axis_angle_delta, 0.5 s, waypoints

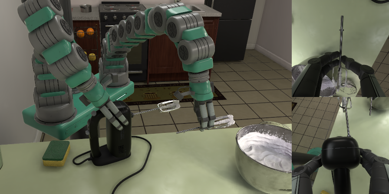R 477 -328 149, 29 46 -84, 85 -53 0, 72, tips 0 -45 145, 12 44 147, -12 45 146. L 721 -198 137, 25 -4 -97, -67 71 -20, 1, tips 0 9 144, 12 -9 146, -12 -9 146. Camera 925 -912 612, -45 76 -47, 85 52 3

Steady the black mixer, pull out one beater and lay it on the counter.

right position: 0.0 0.0 0.0; rotation: 0.91 0.21 0.35 0.1; gripper: 5.7; thumb: 0.0 3.0 -0.6; index: 0.0 -2.3 -0.3; middle: 0.0 -2.4 -0.3
left position: 0.2 0.0 -9.4; rotation: 0.77 0.56 -0.29 2.5; gripper: 0.0; thumb: 0.0 -1.4 -0.7; index: 0.0 1.2 -0.5; middle: 0.0 1.2 -0.5
